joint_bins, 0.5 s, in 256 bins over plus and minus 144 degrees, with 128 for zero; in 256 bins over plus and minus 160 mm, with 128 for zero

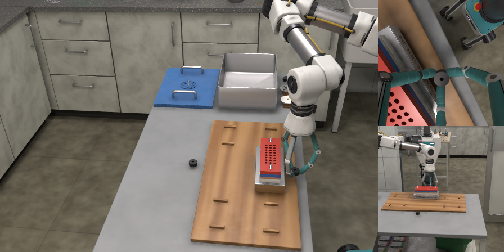R joints 112 28 -104 138 96 -75 -7, 387 1 46, 0 0 -100, -41 91 0, 21, tips 0 -16 199, 14 9 199, -15 9 199. Torso joints 283. Camera 659 1005 889, 2 -83 -56, -100 0 -4

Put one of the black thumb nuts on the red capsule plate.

132 127 133 122 137 124 123 9 128 128 128 128 128 128 128 128 128 128
